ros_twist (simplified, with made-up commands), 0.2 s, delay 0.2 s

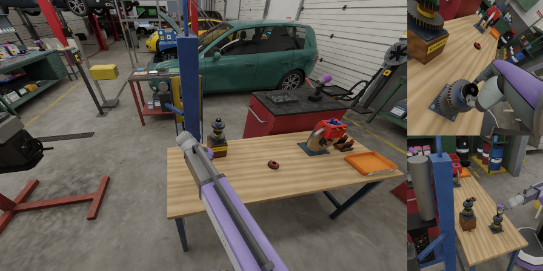R 629 239 187, 1 1 -100, 30 -95 0, 10, tips 14 25 122, 16 68 123, 7 32 70, -7 29 64, -17 31 56. Camera 42 182 861, 77 10 -63, 12 -99 0

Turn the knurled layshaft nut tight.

twist: {linear: {x: 0.000, y: 0.000, z: 0.000}, angular: {x: 0.02, y: 0.02, z: 1.78}}
gripper: {position: 0.012}
thumb: {thumb_x: 0.003, thumb_y: -0.008, thumb_z: 0.000}
index: {index_x: 0.000, index_y: 0.005, index_z: 0.001}
middle: {middle_x: 0.000, middle_y: 0.000, middle_z: 0.000}
ring: {ring_x: 0.000, ring_y: 0.000, ring_z: 0.000}
little: {little_x: 0.000, little_y: 0.000, little_z: 0.000}
